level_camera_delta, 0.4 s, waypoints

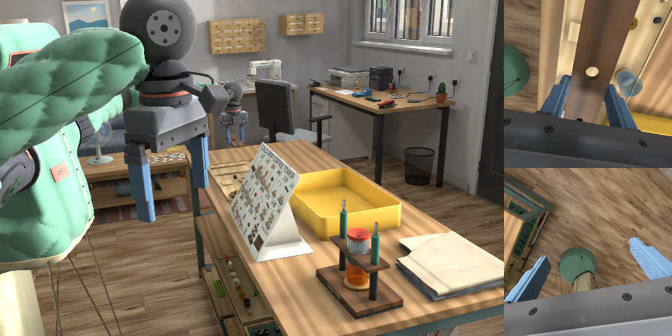R -110 222 566, 0 100 0, -45 0 -89, 110. L -96 525 1939, 0 100 1, 96 0 29, 47. Base. Camera 742, -1 32 95, 100 5 0

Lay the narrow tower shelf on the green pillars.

R500500500500500500500 L547410388500499500490 B500500500
